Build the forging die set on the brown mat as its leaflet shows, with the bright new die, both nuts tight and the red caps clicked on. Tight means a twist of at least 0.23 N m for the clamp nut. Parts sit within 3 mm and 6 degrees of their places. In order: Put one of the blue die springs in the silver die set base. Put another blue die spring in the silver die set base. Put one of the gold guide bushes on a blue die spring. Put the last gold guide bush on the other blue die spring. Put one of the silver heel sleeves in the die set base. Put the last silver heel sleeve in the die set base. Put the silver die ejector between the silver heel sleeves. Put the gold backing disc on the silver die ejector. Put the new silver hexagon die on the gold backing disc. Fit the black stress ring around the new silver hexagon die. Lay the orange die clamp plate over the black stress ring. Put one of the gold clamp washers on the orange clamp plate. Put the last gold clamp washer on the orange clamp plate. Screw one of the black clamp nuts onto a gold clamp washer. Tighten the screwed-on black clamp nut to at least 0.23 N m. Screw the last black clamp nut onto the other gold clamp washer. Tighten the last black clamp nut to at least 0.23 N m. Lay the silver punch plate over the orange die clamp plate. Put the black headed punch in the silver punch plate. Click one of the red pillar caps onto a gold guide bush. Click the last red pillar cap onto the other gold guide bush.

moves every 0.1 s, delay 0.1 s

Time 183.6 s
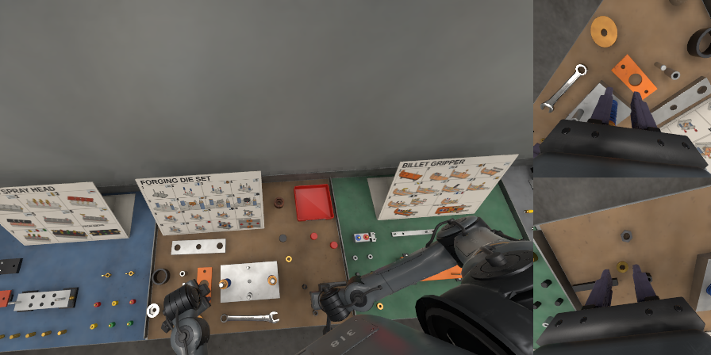C569 R549741227500600500400500494038e614634263 L442725232500600500445500583034e474645153 E471569

L459513525500516500500e488513538
L462513527500514501500e481511537
L469510524500510501500e481507530
L478507519500506500500e485504522
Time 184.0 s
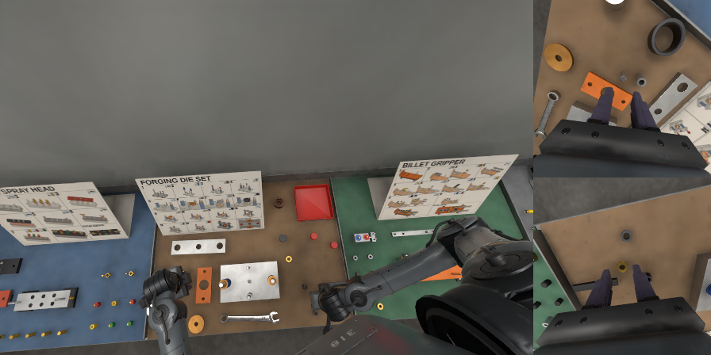C569 R549740226500600500400500494038e614634263 L425731243500600500465500594034e467649169 E471569

L488504509
hold
hold
hold
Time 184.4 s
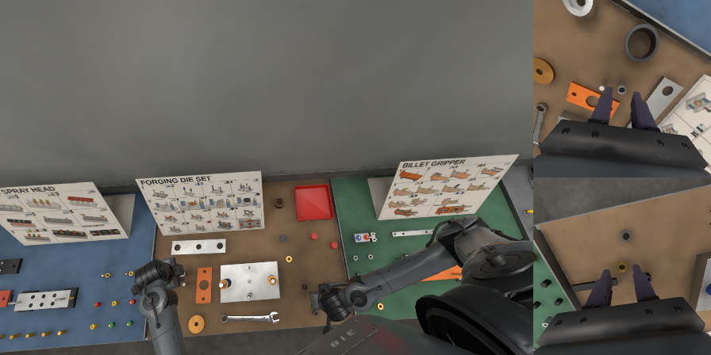C569 R549741226500600500400500494038e614634263 L421732246500600499469501595034e465650172 E471569

L500512500
L500524500
L500526500
L500522500
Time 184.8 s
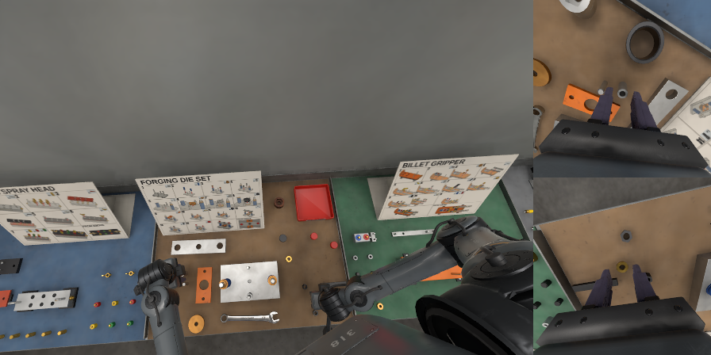C569 R549741226500600500400500494038e614634263 L421739247500600499468501595034e463650175 E471569

L500513499
L500504500
hold
L500500500
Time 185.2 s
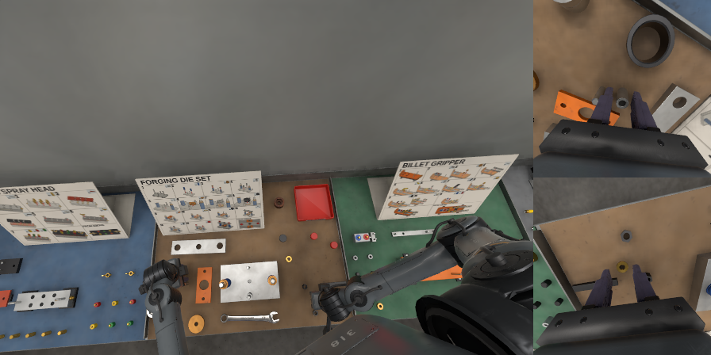C569 R549741227500600500400500494038e614634263 L421743246500600500468500595034e462650176 E471569

L500500500500500500466
hold
hold
hold
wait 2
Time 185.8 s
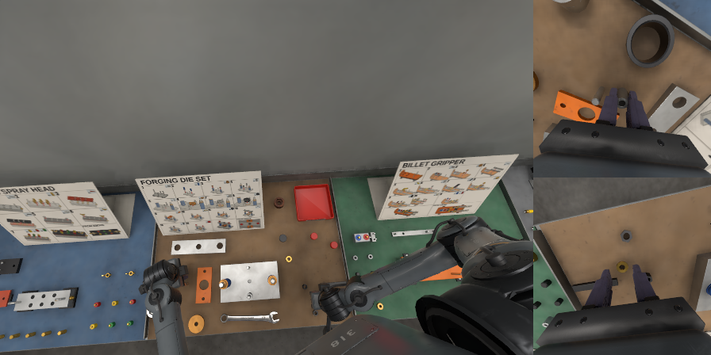C569 R549741227500600500400500494038e614634263 L421743246500600500468500595019e462650176 E471569

hold
hold
L503486500
L509473501500498500500
L522470502500494500500
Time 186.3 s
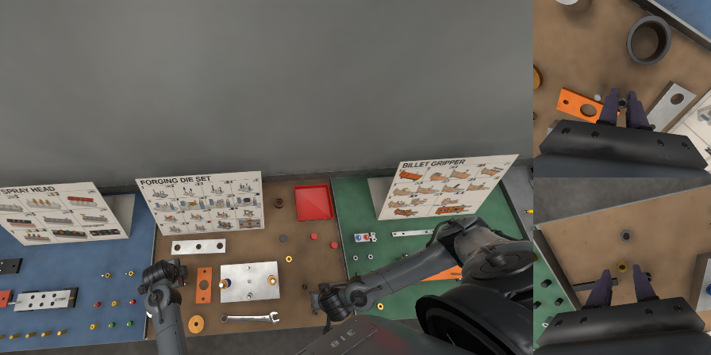C569 R549741226500600500400500494038e614634263 L423737247500600500467500594019e464650173 E471569

L535472503500490500500
L542476503500487500500
L543480503500485500500
L542482504500483500500
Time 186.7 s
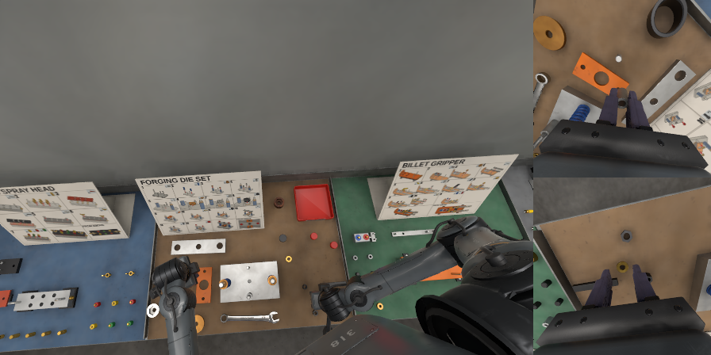C569 R549741226500600500400500494038e614634263 L440727248500600500450500587019e468649165 E471569

L540483504500483500500
L538484504500483499500
L538486503500483499500
L540488504500483500500
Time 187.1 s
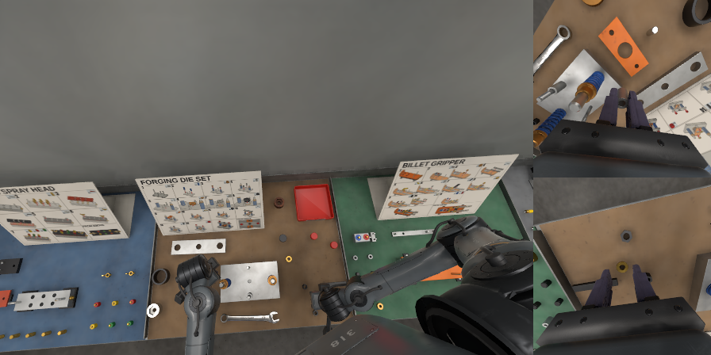C569 R549741226500600500400500494038e614634263 L457719249500600500429500570019e464648161 E471569

L541491503499483500500
L543493504500484499500
L544494504500485499500
L538496503500489500500
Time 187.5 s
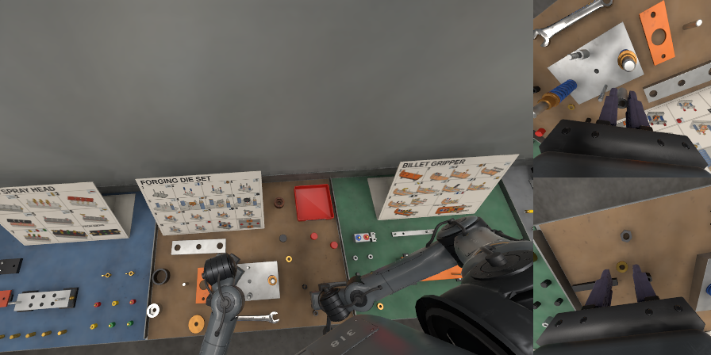C569 R549741226500600500400500494038e614634263 L476716250500600500414500551019e458649166 E471569

L527498502500493500500
L515499501
hold
hold
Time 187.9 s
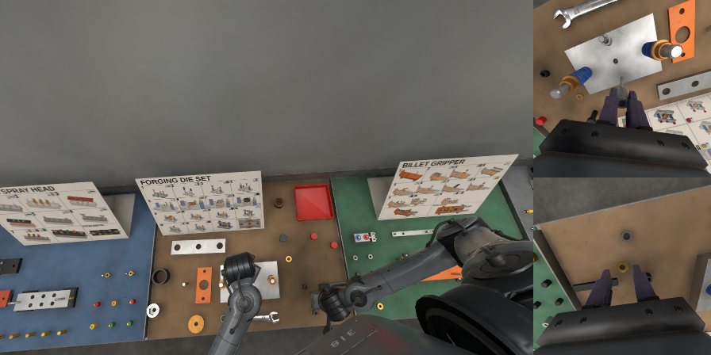C569 R549741227500600500400500494038e614634263 L484716251500600500411500545019e457650169 E471569

hold
L500500500500499500500
hold
hold
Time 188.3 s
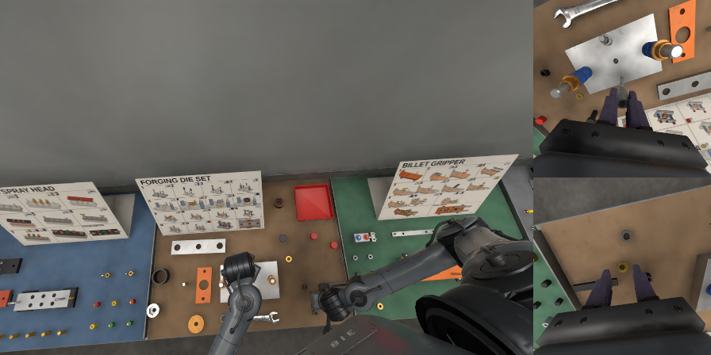C569 R549741227500600500400500494038e614634263 L484716251500600500410500544019e458650169 E471569

L500506500
L501513500e515500500
L501517500
L501520500
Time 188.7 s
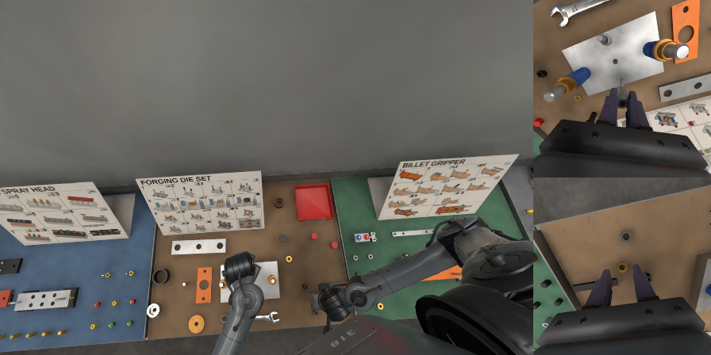C569 R549741227500600500400500494038e614634263 L484721251500600500410500544019e463650169 E471569

L499528500
L500535500
L500533500
L500524500
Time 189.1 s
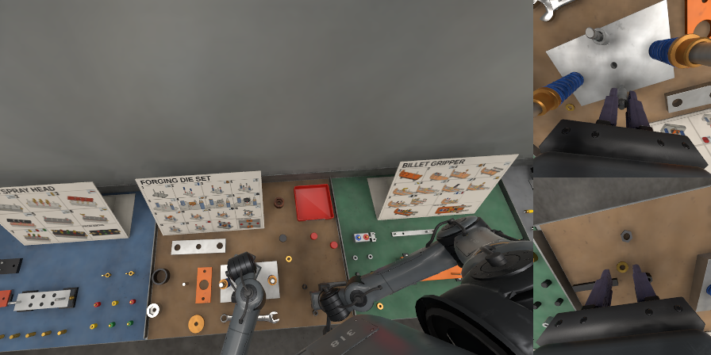C569 R549741227500600500400500494038e614634263 L484734251500600500410500544019e473649169 E471569

L500512500
hold
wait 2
L500500500500500500510
hold
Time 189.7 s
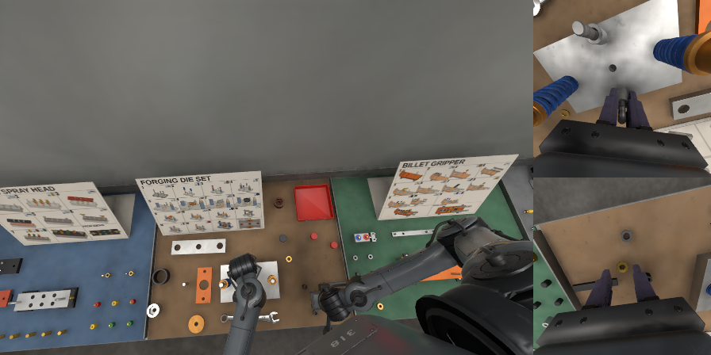C569 R549741227500600500400500494038e614634263 L484737251500600500410500544019e474649170 E471569

hold
L500499500
hold
L500498500
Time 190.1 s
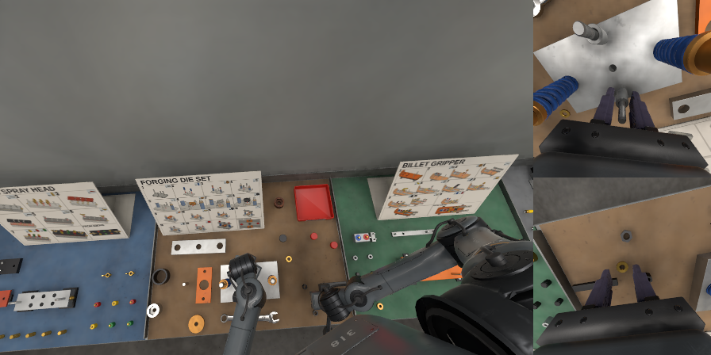C569 R549741227500600500400500494038e614634263 L484737251500600500410500544029e474649170 E471569

L500486500
L499472500
L497462501500501500500
L493459502499502500500
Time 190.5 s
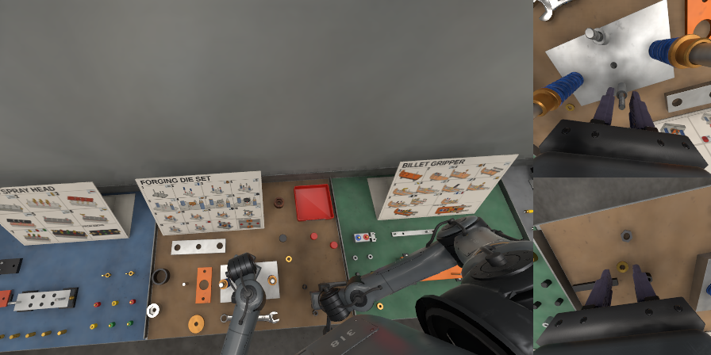C569 R549741226500600500400500494038e614634263 L483726251500600501411500545029e467649168 E471569

L477474504499506500500
L460493507500510500500
L454504506500514500500
L455508503500516500500
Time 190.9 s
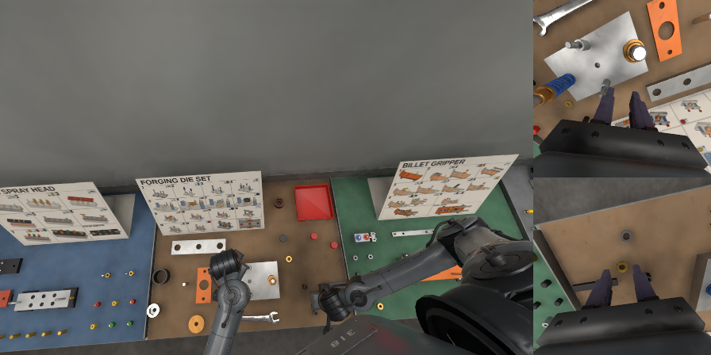C569 R549741226500600500400500494038e614634263 L469720254500600500418500557029e463649167 E471569

L457509499500517500500
L460508496500517500500
L462508493500517500500
L464507491500517500500
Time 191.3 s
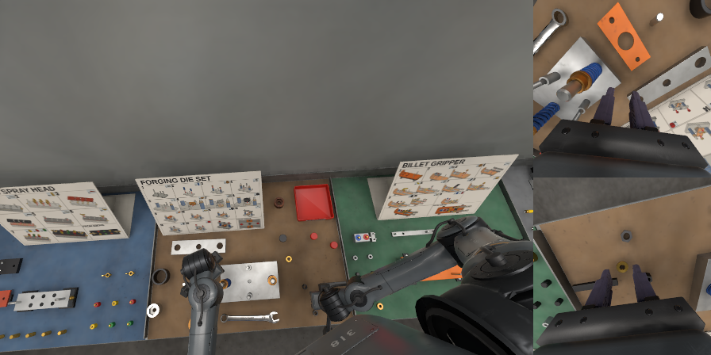C569 R549741227500600500400500494038e614634263 L451724252501600500436501577029e466649166 E471569

L464508486500517501500
L462508482500517501500
L461509478500516500500e508499497
L463509476500514500500
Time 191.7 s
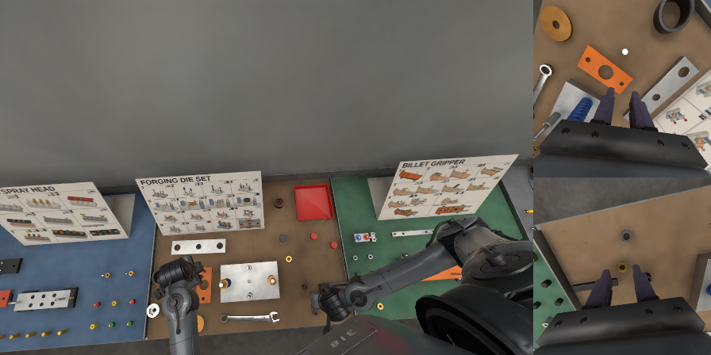C569 R549741226500600500400500494038e614634263 L434728245500600500458500591029e468649165 E471569

L470507478500511500500
L478505482500507500500
L489503490
hold
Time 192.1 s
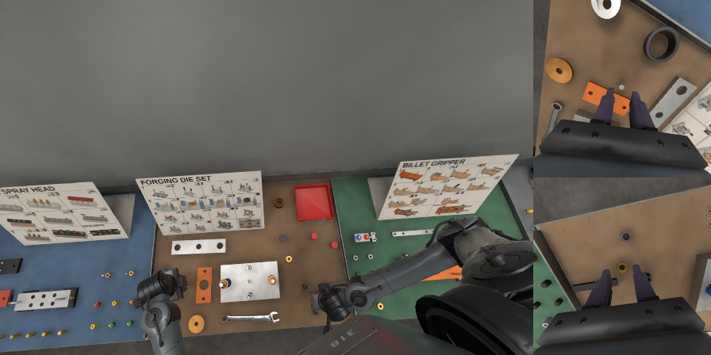C569 R549741226500600500400500494038e614634263 L424730237501600500468501595029e470648164 E471569

L499499500500500501500
hold
hold
L501512502
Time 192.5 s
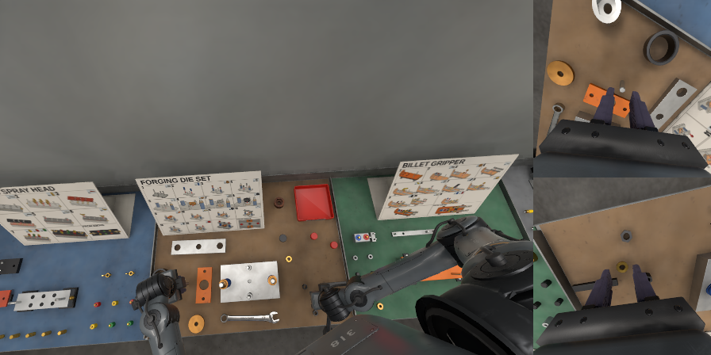C569 R549741226500600500400500494038e614634263 L424730237500600500468500595029e469648164 E471569

L501524502
L501527501
L501523500
L500513500
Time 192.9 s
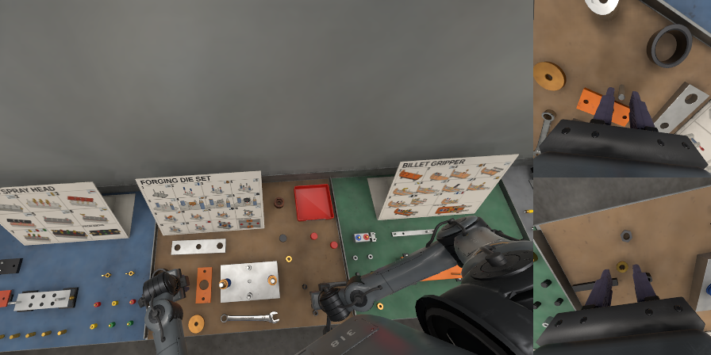C569 R549741227500600500400500494038e614634263 L425741238500600500468500595029e466649167 E471569

hold
hold
L500500500
L500500500500500500471
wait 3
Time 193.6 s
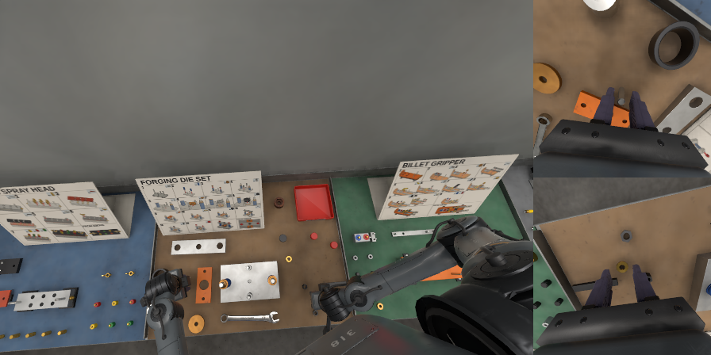C569 R549741227500600500400500494038e614634263 L424742238500600500468500595022e466649167 E471569

hold
hold
hold
hold
L504487505500499500500
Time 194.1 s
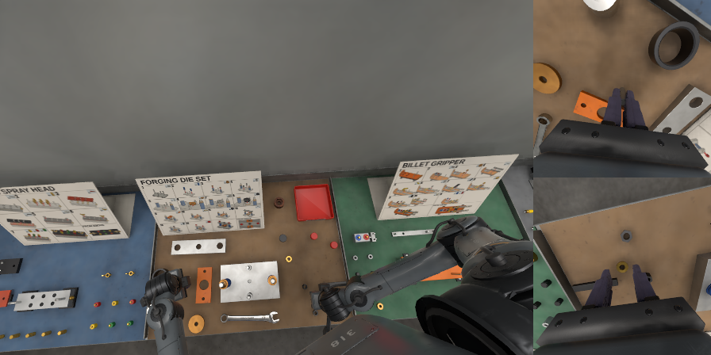C569 R549741226500600500400500494038e614634263 L424742238500600500468500595011e466649167 E471569

L510474511500498500500
L521476522500494500500
L532485531500490500500
L539490533500487500500
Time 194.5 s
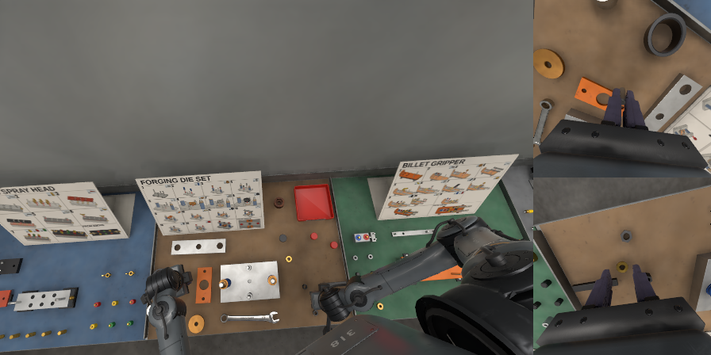C569 R549741226500600500400500494038e614634263 L431733245500600500462500592011e467649167 E471569

L542493527500484499500e503501513
L542495519500482499500e507501510
L541496512500482500500e505500505
L539496504500482500500
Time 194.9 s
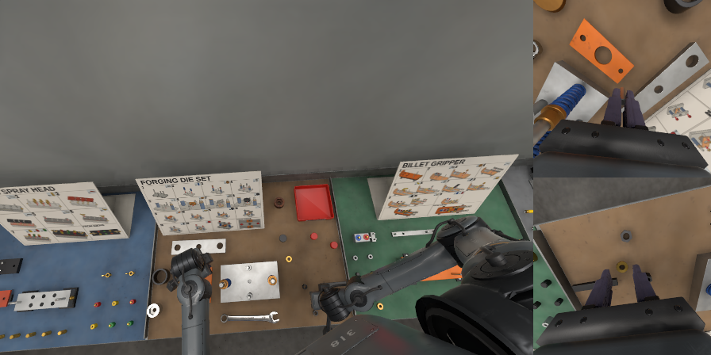C569 R549741227500600500400500494038e614634263 L450730255500600500440500580011e468650171 E471569

L539496497500482500500
L542497490500482500500
L543498483500482500500
L542502475500484500500
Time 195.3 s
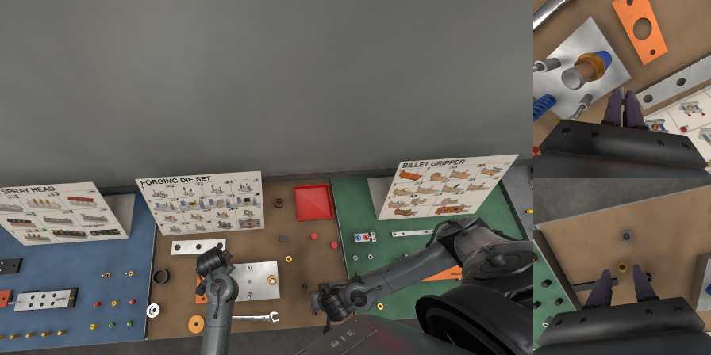C569 R549741227500600500400500494038e614634263 L467729253500600500420500560011e470649167 E471569

L539506471500487500500
L531509473500491499500
L522509480500495499500e515495488
L511505489e509497495
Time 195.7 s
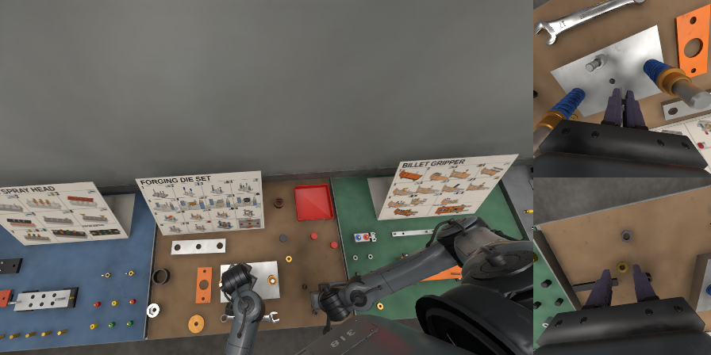C569 R549741226500600500400500494038e614634263 L483731241500600500411500545011e476647159 E471569

L504502496e502499499
Le500500501
hold
hold
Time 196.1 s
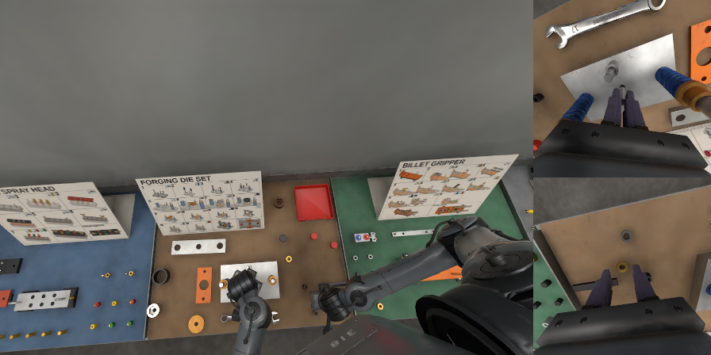C569 R549741227500600500400500494038e614634263 L484732239500600500411500545011e476646159 E471569

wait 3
L500504500
L499509501
L500510500
L501510500
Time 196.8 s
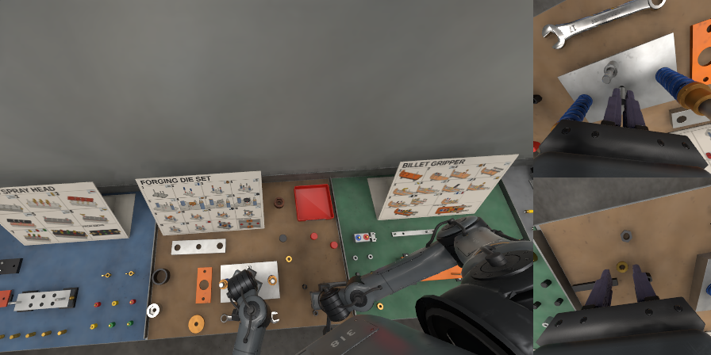C569 R549741226500600500400500494038e614634263 L484735239501600500411500545011e478646160 E471569

L500511499
L499511500500500501500
L499507500
hold
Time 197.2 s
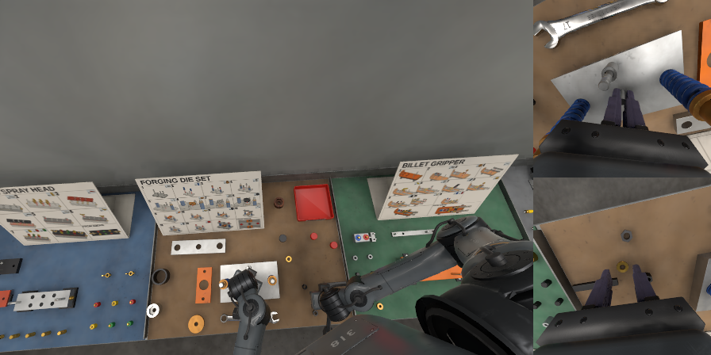C569 R549741227500600500400500494038e614634263 L485739239500600500411500545011e480646161 E471569

hold
hold
L499499500500499500540
L499499500500500500540
L499499500500500500540
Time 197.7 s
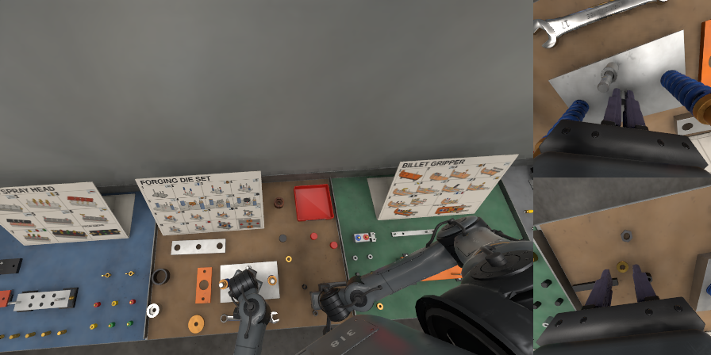C569 R549741226500600500400500494038e614634263 L485739239500600500411500545011e480646161 E471569

L499500499500500500540
L499500499500500500540
L500498500500500501540
L500486500500500501536
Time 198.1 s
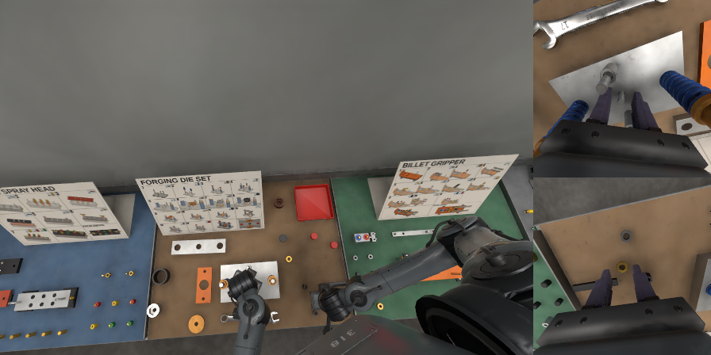C569 R549741226500600500400500494038e614634263 L484739239500600500410500545050e480646161 E471569

L499472498
L495463490
L491461481499502500500
L484473470499504499500
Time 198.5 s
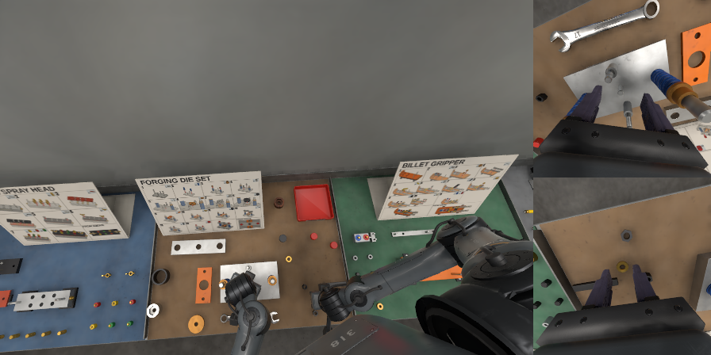C569 R549741226500600500400500494038e614634263 L482724235500600500411499546072e468646154 E471569

L478489464500505499500e497485461
L474504461500505500500e520479459
L470513464500506500500e532477466
L465518468500507500500e535479476
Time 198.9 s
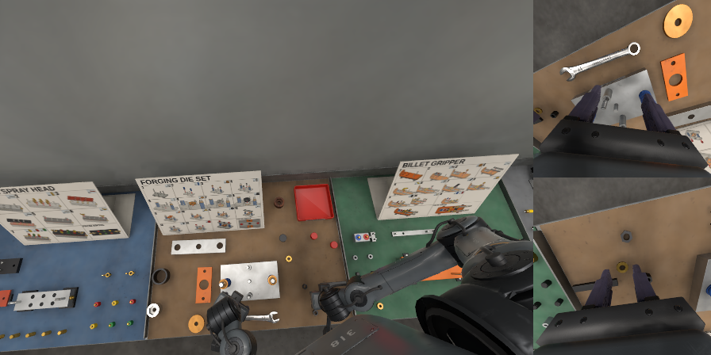C569 R549740227500600500400500494038e614633263 L471724219501600500415500553072e474638138 E471569

L462519471500507501500e531485488
L460519475500507501500
L459519479500507500500
L457518483500506500500
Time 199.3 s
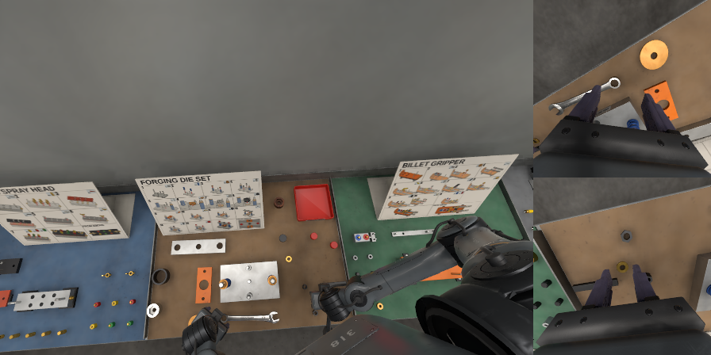C569 R549740226500600500400500494038e614634263 L453733208500600500421501562072e485634136 E471569

L457517487500505500500
L464514491500504500500
L473510495
L486505498
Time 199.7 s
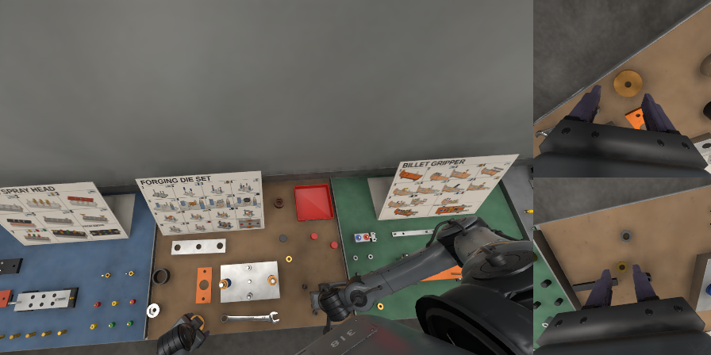C569 R549741226500600500400500494038e614634263 L438739204501600500425501566072e485638143 E471569

hold
L500500500
hold
L500501500
L500508501
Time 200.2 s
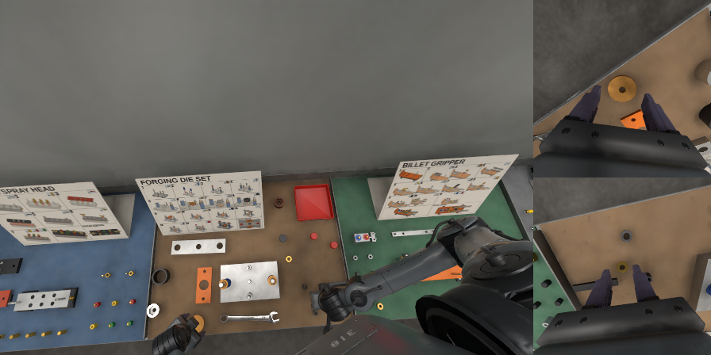C569 R549741227500600500400500494038e614634263 L436739204500600500425501566072e484638143 E471569

L500516501
L500518501
L500516500
L500509500
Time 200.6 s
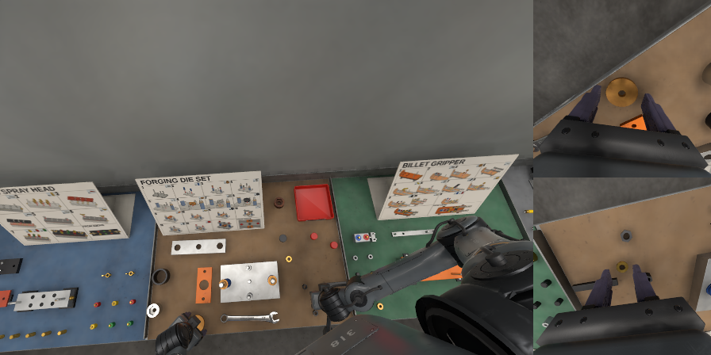C569 R549741226500600500400500494038e614634263 L437746204501600500425501566072e481640145 E471569

L500503500e502500502
hold
hold
L500500499500501500472
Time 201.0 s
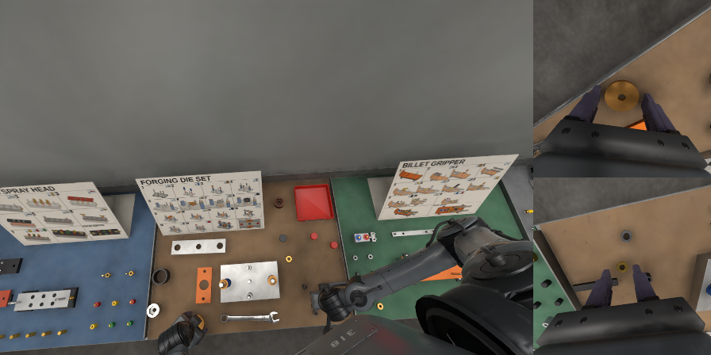C569 R549741227500600500400500494038e614634263 L437748204500600500425500566072e482640146 E471569

hold
L500500500
hold
hold
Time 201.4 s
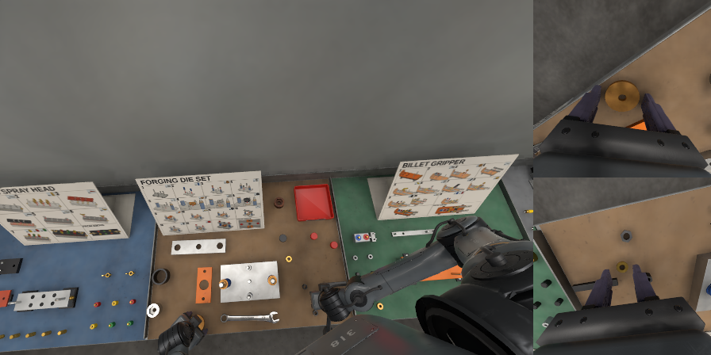C569 R549741227500600500400500494038e614634263 L437748204500600500425500567061e482640146 E471569

hold
hold
hold
L504485500500499500500
L511471501500498500500
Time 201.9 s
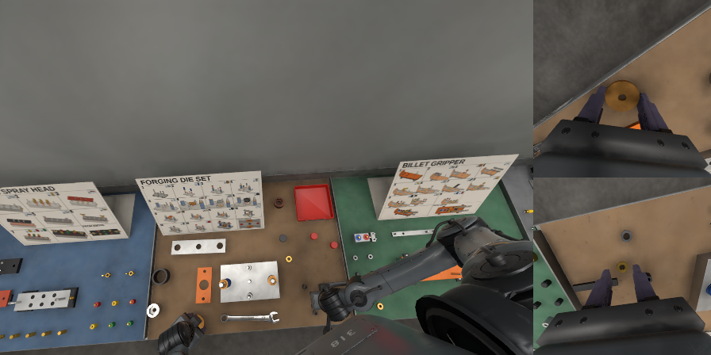C569 R549741227500600500400500494038e614634263 L437747204500600500425500566057e483639145 E471569

L525468505500496500500
L537472510500493500500
L544475514500490500500e503488483
L544477517500488500500e495494487
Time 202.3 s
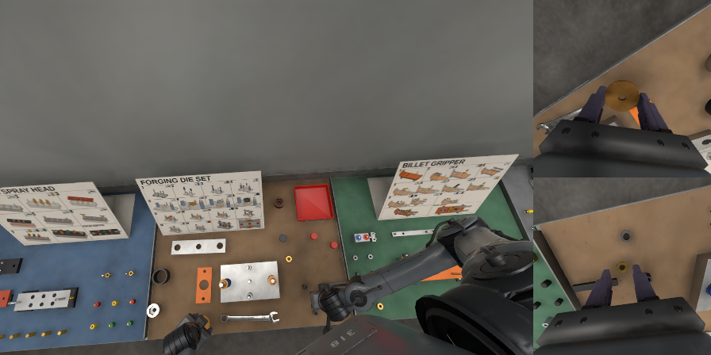C569 R549741227500600500400500494038e614634263 L449734207500600500420500560057e486633137 E471569

L543478522500486500500e484502494
L541478526500485500500
L538479531500485500500
L536481535500486499500
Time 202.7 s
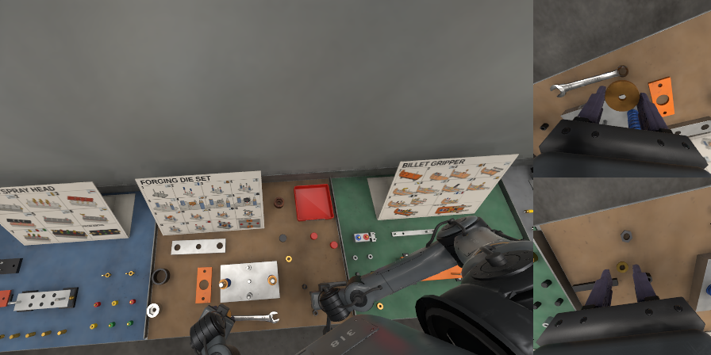C569 R549741226500600500400500494038e614634263 L468724217500600500409500541057e475637138 E471569

L532485539499487499500
L528492540499488500500
L520509536500491500500
L514525528500495500500
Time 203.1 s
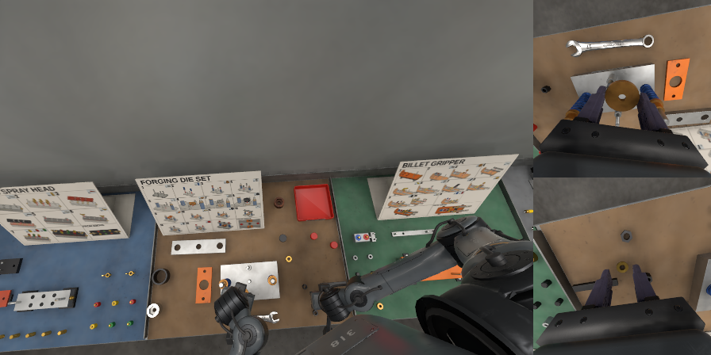C569 R549741227500600500400500494038e614634263 L481719234499600500403499524057e468647156 E471569

L509531516e544497514
L503527508500499500500e533495507
L501516501e517496502
L499505500e505498499
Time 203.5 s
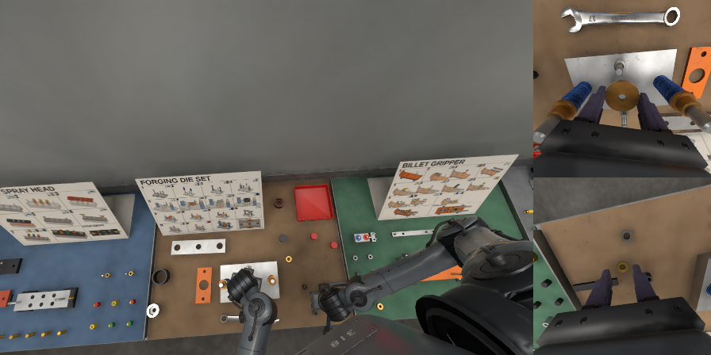C569 R549740227500600500400500494038e614633263 L485731240500600499402500520057e482645161 E471569

Le501500498
hold
hold
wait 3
L500506501
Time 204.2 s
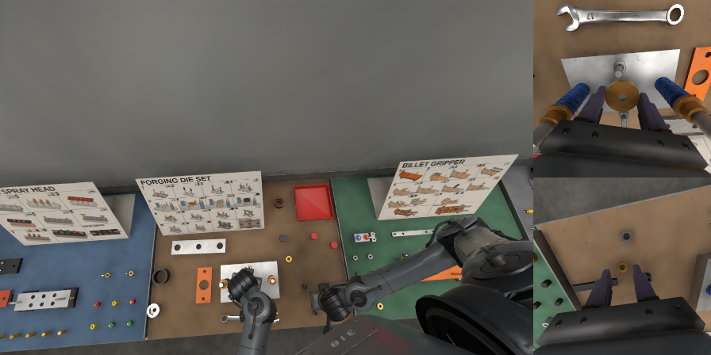C569 R549741226500600500400500494038e614634263 L484732239500600500402500520057e482645161 E471569

L500512501
L501513500
L500512499
L500514499
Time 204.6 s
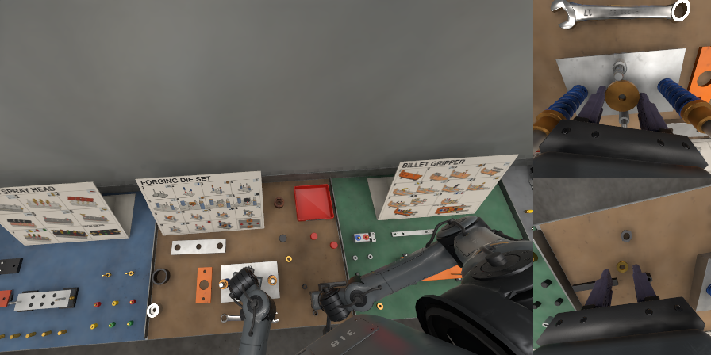C569 R549741226500600500400500494038e614634263 L485737240500600499402500520057e485645162 E471569

L500514500
L500509500
hold
hold
